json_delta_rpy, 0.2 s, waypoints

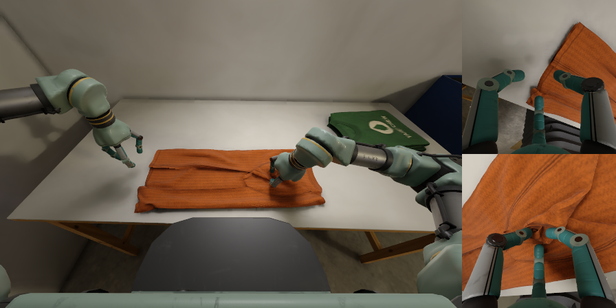R 429 -164 838, 30 15 -94, -84 -42 -34, 27, tips 0 -22 147, 19 11 147, -19 11 147. L 462 353 904, 0 0 -100, 86 -50 0, 55, tips 0 36 147, 31 -18 147, -31 -18 146. Base. Head 0 48. Camera 104 1 1320, 67 0 -74, 0 -100 0

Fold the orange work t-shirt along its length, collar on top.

{"right": {"position": {"x": 0.9, "y": -0.3, "z": 14.1}, "grip": 0.28, "thumb": {"thumb_x": 0.0, "thumb_y": -8.7, "thumb_z": -0.2}, "index": {"index_x": 7.0, "index_y": 4.5, "index_z": -0.3}, "middle": {"middle_x": -7.3, "middle_y": 4.2, "middle_z": 0.0}}, "left": {"position": {"x": -0.7, "y": 0.6, "z": 0.0}, "rotation": {"roll": 0.0, "pitch": -0.2, "yaw": 0.0}, "thumb": {"thumb_x": 0.0, "thumb_y": 0.2, "thumb_z": 0.5}, "index": {"index_x": 0.4, "index_y": -0.1, "index_z": 0.1}, "middle": {"middle_x": -0.5, "middle_y": -0.1, "middle_z": 0.3}}, "base": {"forward": 0.5, "left": 0.0, "turn_left": 0.0}, "head": {"pan": -0.1, "tilt": 0.0}}
